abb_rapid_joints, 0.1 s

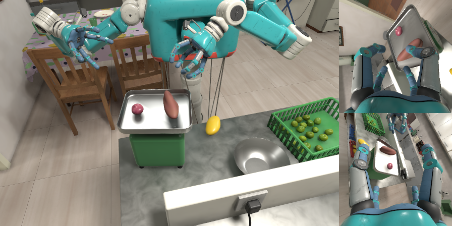R joints 7 59 36 117 117 -80 58, 373 -371 400, 49 81 -32, 87 -50 5, 126, tips 0 -73 123, 72 0 123, 0 72 123, -72 0 123. L joints 76 24 -43 100 -114 69 -95, 472 -94 367, 32 -72 -61, -94 -17 -30, 60, tips 0 37 123, 36 0 123, 0 -36 123, -36 0 123. Torso joints 529. Camera 1051 -139 727, -72 0 -69, 5 100 -6
T_ROB_R: MoveAbsJ [7.5,58.6,36.4,116.7,117.4,-80.3,58.4], vmax, fine, tool0;
T_ROB_R: g_MoveTo 126.1;
T_ROB_R: Set_thumb [0.0,-72.5,123.2];
T_ROB_R: Set_index [72.4,0.0,123.3];
T_ROB_R: Set_middle [0.0,72.4,123.3];
T_ROB_R: Set_ring [-72.4,0.0,123.3];
T_ROB_L: MoveAbsJ [75.9,23.9,-42.9,100.1,-113.5,69.0,-94.7], vmax, fine, tool0;
T_ROB_L: g_MoveTo 60.4;
T_ROB_L: Set_thumb [0.0,37.4,123.0];
T_ROB_L: Set_index [36.4,0.0,123.1];
T_ROB_L: Set_middle [0.0,-36.4,123.1];
T_ROB_L: Set_ring [-36.4,0.0,123.1];
Set_torso [529.0];

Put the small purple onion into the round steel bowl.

T_ROB_R: MoveAbsJ [7.6,58.7,36.5,116.6,117.5,-80.3,58.4], vmax, fine, tool0;
T_ROB_L: MoveAbsJ [82.2,17.0,-47.2,90.2,-114.3,68.1,-100.8], vmax, fine, tool0;
T_ROB_L: g_MoveTo 63.1;
T_ROB_L: Set_thumb [0.0,37.9,123.1];
T_ROB_L: Set_index [38.2,0.0,123.2];
T_ROB_L: Set_middle [0.0,-38.2,123.2];
T_ROB_L: Set_ring [-38.2,0.0,123.2];
Set_torso [528.0];
